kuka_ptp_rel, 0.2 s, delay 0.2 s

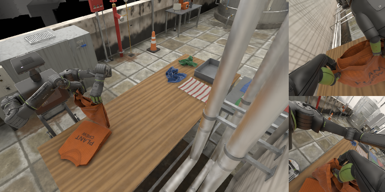R joints 106 5 -69 91 114 -74 -10, 315 148 346, 0 0 -100, -22 98 0, 4, tips 19 42 122, 21 62 126, 4 61 126, -13 57 122, -27 57 109. L joints 93 46 -54 87 106 -94 -21, 484 201 345, 0 0 -100, -37 93 0, 1, tips 16 -43 122, 22 -59 126, 4 -58 125, -12 -53 122, -28 -54 110. Torso joints 379. Base. Camera 1278 -134 1113, -51 52 -68, 73 68 -4

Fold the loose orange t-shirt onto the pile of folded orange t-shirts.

R: PTP_REL {A1 -1.86, A2 2.42, A3 -0.46, A4 2.67, A5 -0.83, A6 0.48, A7 -0.48}
R: GRIP(0.0)
L: PTP_REL {A1 -1.67, A2 -0.76, A3 -0.53, A4 1.36, A5 -1.32, A6 2.05, A7 0.84}
L: GRIP(0.0)
